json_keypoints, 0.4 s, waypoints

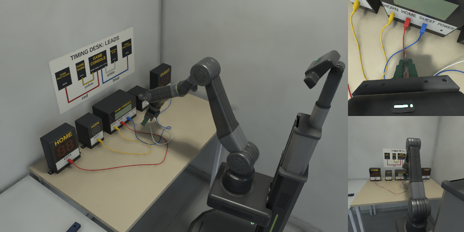R 639 -138 76, 41 11 -91, 24 -97 0, 12. Base. Camera 11 1055 1131, 28 -75 -60, -92 -38 4
{"arm": {"points": [590.1, -150.4, 185.1, 635.5, -122.1, 76.5, 643.2, -153.2, 76.4]}, "base": [0.0, 0.0, 0.000]}

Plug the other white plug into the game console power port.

{"arm": {"points": [643.8, -203.4, 167.3, 695.7, -202.8, 58.6, 692.1, -222.9, 58.7]}, "base": [-0.1, 0.0, 0.000]}
